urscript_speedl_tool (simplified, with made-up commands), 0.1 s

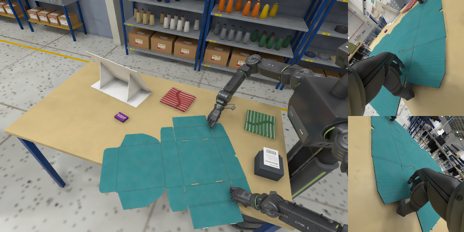R 312 902 799, -5 100 -6, -54 -8 -84, 29, tips 13 10 91, 13 68 91, 5 37 63, -8 34 56, -18 33 50. L 363 904 343, -6 100 6, 73 8 -68, 28, tips 11 -12 91, 13 -68 91, 5 -36 63, -8 -34 56, -18 -33 50. Base. Camera 906, 5 72 69, 100 -7 0

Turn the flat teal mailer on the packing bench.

right: speedl(in_tool([0.127, -0.044, -0.004, 0.02, -0.04, 0.07]), a=5)
right: rq_move(172)
right: set_thumb([0.000, 0.000, 0.000])
right: set_index([0.000, 0.000, 0.000])
right: set_middle([0.000, 0.000, 0.000])
right: set_ring([0.000, 0.000, 0.000])
right: set_little([0.000, 0.000, 0.000])
left: speedl(in_tool([-0.052, 0.012, -0.001, -0.04, -0.01, -0.07]), a=5)
left: rq_move(181)
left: set_thumb([0.000, 0.000, 0.000])
left: set_index([0.000, 0.000, 0.000])
left: set_middle([0.000, 0.000, 0.000])
left: set_ring([0.000, 0.000, 0.000])
left: set_little([0.000, 0.000, 0.000])
set_base([0.000, 0.000, 0.00])
